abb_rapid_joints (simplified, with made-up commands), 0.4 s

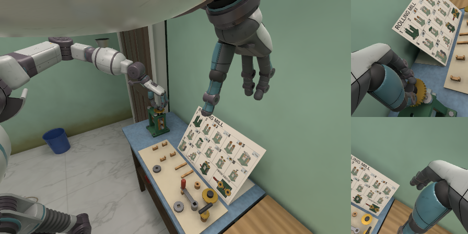R joints 14 120 20 118 -79 60 -140, 579 -381 566, 0 0 -100, 100 0 0, 119, tips 21 -14 152, 30 130 154, 6 130 155. L joints 116 59 -113 108 89 -36 2, 697 218 224, 4 -2 -100, -69 72 -4, 17, tips 20 -38 153, 34 -75 155, 9 -77 155. Torso joints 528. Camera 311 -566 721, 46 70 -56, 83 -55 -1
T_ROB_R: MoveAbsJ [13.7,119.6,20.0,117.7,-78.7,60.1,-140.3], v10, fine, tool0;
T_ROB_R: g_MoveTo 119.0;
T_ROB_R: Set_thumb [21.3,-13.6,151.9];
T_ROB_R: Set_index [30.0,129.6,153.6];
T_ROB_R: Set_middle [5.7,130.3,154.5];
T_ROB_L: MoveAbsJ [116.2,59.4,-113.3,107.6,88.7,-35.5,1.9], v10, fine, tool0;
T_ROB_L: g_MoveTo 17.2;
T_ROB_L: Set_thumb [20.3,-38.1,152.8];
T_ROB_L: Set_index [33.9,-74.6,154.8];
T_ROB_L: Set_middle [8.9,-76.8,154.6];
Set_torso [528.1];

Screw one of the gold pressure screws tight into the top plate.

T_ROB_R: MoveAbsJ [13.6,119.7,20.0,117.7,-78.7,60.0,-140.3], v10, fine, tool0;
T_ROB_R: Set_thumb [21.2,-13.5,151.9];
T_ROB_L: MoveAbsJ [115.6,59.3,-113.4,107.4,88.3,-35.1,2.0], v20, fine, tool0;
T_ROB_L: g_MoveTo 2.1;
T_ROB_L: Set_thumb [22.0,-58.1,146.8];
T_ROB_L: Set_index [31.7,-63.1,150.9];
T_ROB_L: Set_middle [8.4,-67.5,151.1];
